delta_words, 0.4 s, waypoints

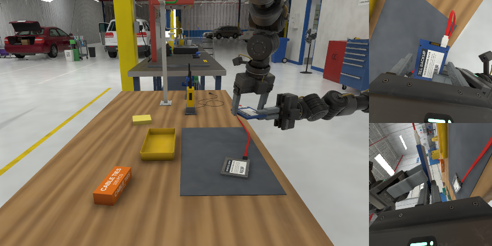R 237 252 757, -94 0 -33, 1 100 0, 6. L 201 241 781, -8 97 24, 94 -1 34, 86. Camera 362, 0 34 94, 100 1 0

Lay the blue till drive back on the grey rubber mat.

R right 0 tipaway 0 close 5 L right 0 tipaway 0 close 40
